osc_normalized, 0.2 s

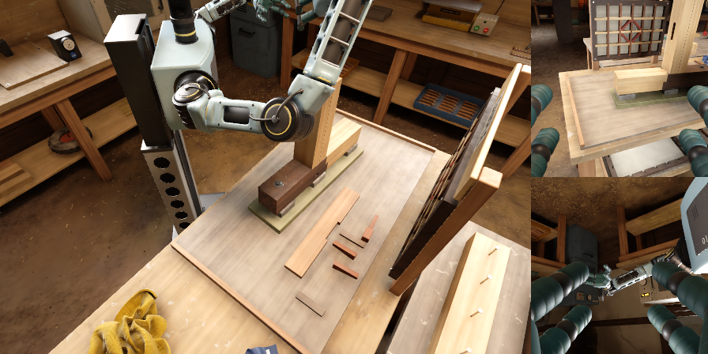R 383 -148 524, -19 73 -65, -98 -19 7, 44, tips 19 -29 131, 19 31 131, -19 30 132, -19 -30 131. L 378 387 349, 40 -91 -13, -91 -41 3, 95, tips 19 56 131, 19 -55 131, -19 -55 131, -19 55 131. Base. Camera 170 -902 807, 8 66 -75, 99 -13 0

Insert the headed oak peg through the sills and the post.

[0.238, -0.103, -0.122, -0.038, 0.039, -0.177, 0.32, 0.000, 0.027, -0.009, 0.000, -0.030, -0.006, 0.000, -0.014, -0.009, 0.000, 0.030, -0.006, 0.000, 0.000, 0.000, 0.000, 0.000, 0.000, -0.71, 0.000, 0.000, 0.000, 0.000, 0.000, 0.000, 0.000, 0.000, 0.000, 0.000, 0.000, 0.000, 0.000, 0.000, 0.000]
